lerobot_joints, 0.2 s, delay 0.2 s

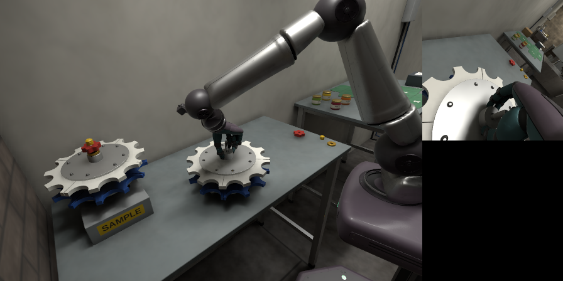R joints -10 32 24 89 -42 87 136, 500 110 979, -2 0 -100, -1 -100 0, 32, tips 15 24 124, 24 69 125, 7 71 125, -10 43 56, -22 42 51. Torso joints 645. Base. Camera 128 619 1374, 57 -67 -48, -79 -61 -8
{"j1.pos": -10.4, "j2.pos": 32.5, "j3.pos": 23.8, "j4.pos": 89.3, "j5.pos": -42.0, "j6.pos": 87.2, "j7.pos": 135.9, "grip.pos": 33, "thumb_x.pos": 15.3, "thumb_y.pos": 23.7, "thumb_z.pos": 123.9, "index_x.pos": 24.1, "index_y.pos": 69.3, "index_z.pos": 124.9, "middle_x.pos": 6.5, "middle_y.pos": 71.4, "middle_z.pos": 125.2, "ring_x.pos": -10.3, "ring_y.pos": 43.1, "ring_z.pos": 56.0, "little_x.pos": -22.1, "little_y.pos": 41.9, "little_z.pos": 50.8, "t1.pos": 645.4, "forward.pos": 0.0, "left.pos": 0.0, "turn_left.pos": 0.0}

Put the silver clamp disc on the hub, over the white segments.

{"j1.pos": -10.4, "j2.pos": 32.5, "j3.pos": 23.8, "j4.pos": 89.2, "j5.pos": -42.0, "j6.pos": 87.2, "j7.pos": 135.9, "grip.pos": 36, "thumb_x.pos": 15.2, "thumb_y.pos": 21.2, "thumb_z.pos": 124.0, "index_x.pos": 24.2, "index_y.pos": 72.4, "index_z.pos": 125.1, "middle_x.pos": 6.7, "middle_y.pos": 74.6, "middle_z.pos": 125.4, "ring_x.pos": -10.7, "ring_y.pos": 42.6, "ring_z.pos": 55.8, "little_x.pos": -21.4, "little_y.pos": 41.1, "little_z.pos": 51.5, "t1.pos": 645.5, "forward.pos": 0.0, "left.pos": 0.0, "turn_left.pos": 0.0}
